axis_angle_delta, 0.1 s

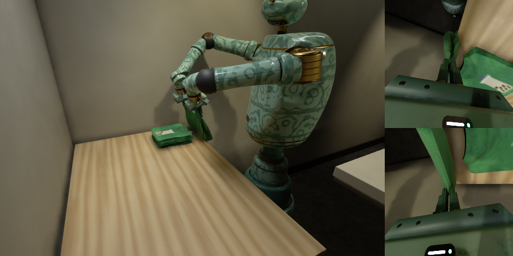R 465 -267 161, -20 -33 -92, 84 42 -33, 5. L 385 -124 161, -20 -34 -92, 84 42 -34, 6. Base. Camera 393 956 560, 3 -92 -40, -100 -3 0

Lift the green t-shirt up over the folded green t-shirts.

right position: -0.1 0.0 0.0; rotation: -0.63 0.01 -0.78 0.2; gripper: 0.0
left position: -0.1 0.0 0.0; gripper: 0.6
base: 2.3 1.1 0.1
